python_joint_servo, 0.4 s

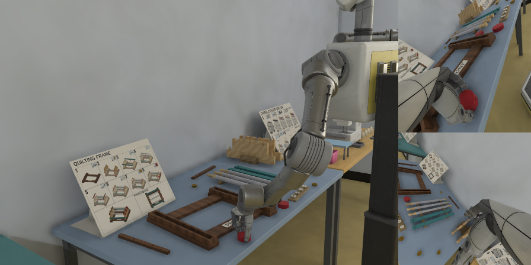R joints 34 103 -26 119 112 -52 -10, 533 -431 534, 0 0 -100, 77 64 0, 104, tips 9 -10 133, 25 112 135, 6 113 135, -11 113 131. L joints -35 52 -26 109 22 -17 9, 253 415 20, 0 0 -100, -92 40 0, 43, tips 14 -20 134, 26 -80 135, 6 -79 135, -11 -47 60. Torso joints 933. Base. Camera -725 1384 739, 77 -60 -22, -62 -78 -3
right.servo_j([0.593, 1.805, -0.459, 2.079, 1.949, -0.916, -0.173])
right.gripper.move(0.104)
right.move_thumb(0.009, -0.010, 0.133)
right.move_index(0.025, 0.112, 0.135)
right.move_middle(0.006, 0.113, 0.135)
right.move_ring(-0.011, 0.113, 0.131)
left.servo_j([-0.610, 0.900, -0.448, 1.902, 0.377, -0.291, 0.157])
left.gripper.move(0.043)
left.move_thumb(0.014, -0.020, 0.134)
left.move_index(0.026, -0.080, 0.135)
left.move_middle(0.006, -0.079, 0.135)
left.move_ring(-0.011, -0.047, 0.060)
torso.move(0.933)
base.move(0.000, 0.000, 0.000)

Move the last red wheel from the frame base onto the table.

right.servo_j([0.592, 1.806, -0.459, 2.080, 1.949, -0.915, -0.172])
right.move_middle(0.007, 0.113, 0.135)
left.servo_j([-0.607, 0.900, -0.449, 1.897, 0.379, -0.290, 0.156])
left.gripper.move(0.029)
left.move_thumb(0.015, -0.036, 0.132)
left.move_index(0.025, -0.071, 0.134)
left.move_middle(0.007, -0.072, 0.134)
left.move_ring(-0.011, -0.046, 0.060)
